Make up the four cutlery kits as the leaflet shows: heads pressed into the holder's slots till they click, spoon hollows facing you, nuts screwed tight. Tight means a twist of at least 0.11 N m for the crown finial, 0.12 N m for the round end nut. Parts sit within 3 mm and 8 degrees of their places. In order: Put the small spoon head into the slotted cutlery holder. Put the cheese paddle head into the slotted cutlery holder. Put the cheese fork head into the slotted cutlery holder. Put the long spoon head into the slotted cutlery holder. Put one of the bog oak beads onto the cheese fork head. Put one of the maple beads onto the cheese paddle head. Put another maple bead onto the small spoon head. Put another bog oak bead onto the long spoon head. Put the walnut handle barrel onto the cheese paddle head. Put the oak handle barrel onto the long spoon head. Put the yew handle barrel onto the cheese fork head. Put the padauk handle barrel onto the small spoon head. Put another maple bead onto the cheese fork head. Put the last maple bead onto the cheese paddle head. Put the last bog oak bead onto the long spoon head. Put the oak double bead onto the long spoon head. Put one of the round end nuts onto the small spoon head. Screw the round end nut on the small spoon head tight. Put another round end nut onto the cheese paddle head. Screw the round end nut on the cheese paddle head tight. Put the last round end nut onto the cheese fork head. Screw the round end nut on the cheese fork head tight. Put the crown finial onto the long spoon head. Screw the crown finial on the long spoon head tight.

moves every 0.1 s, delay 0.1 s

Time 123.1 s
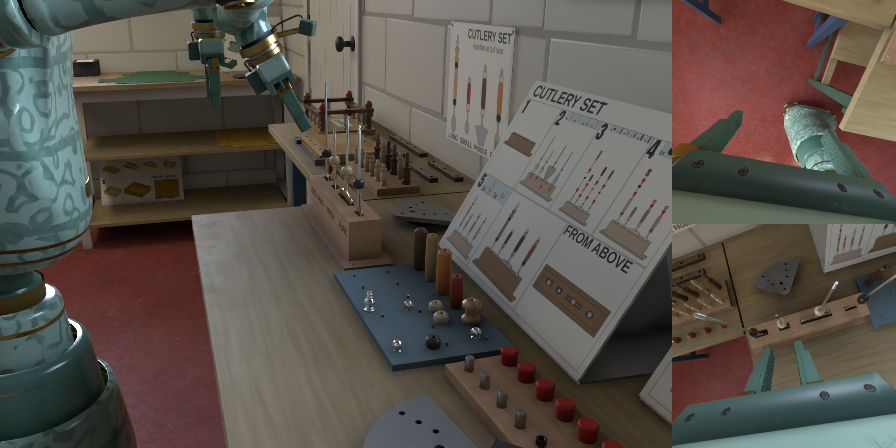C519 R484549534546588508516501401029e468489459 L434551606500600500523500403110e373485645

R497460461500506500500
R498461460500506500500
R500464458499507501500
R507470456499508501500
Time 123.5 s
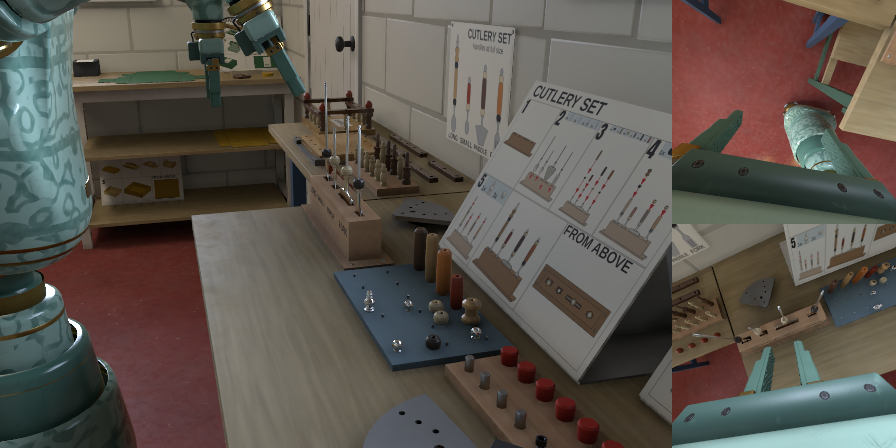C519 R484532516547588505507502400029e465476443 L434551606500600500523500403110e373485645

R513478453500508500500
R520488451500508500500
R526497451500509500500
R530506454499509500500
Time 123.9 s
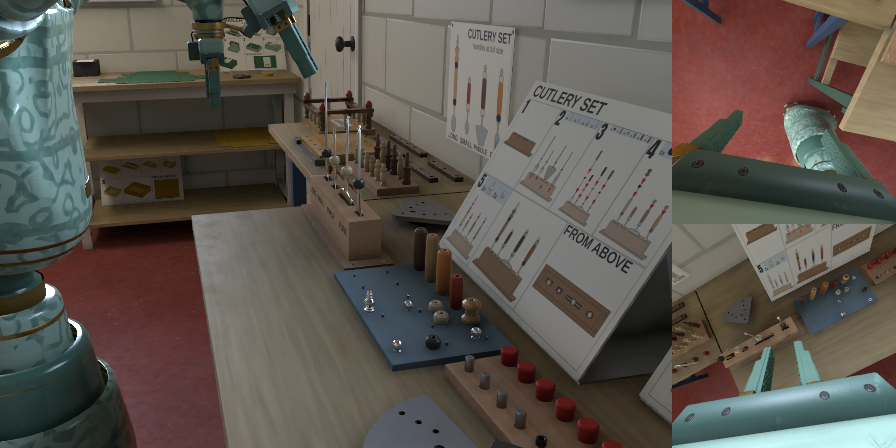C519 R491524496547588499495502400029e459473425 L434551606500600500523500403110e373485645

R531514460499507500500
R532525470500506500500
R533536480500505499500
R531542491
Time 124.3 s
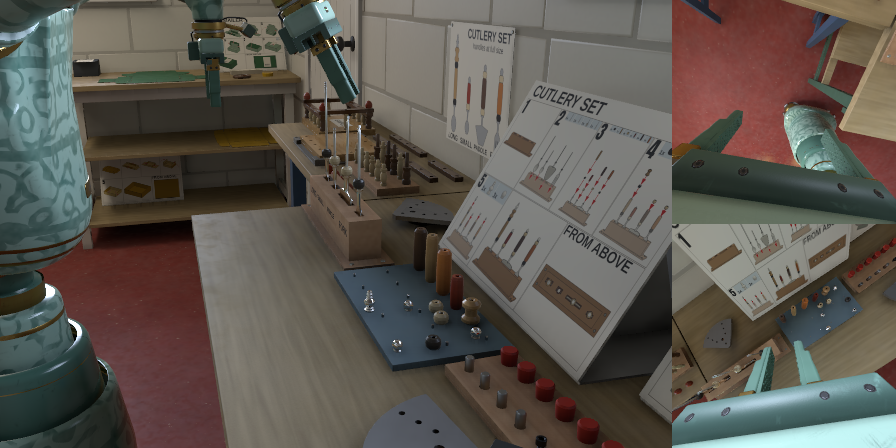C519 R505533480546588494485502401029e456481414 L434551606500600500523500403110e373485645

R529545498500501499500
R529546500500501499500
R528545501500501499500e510523515
R526543501e508521514
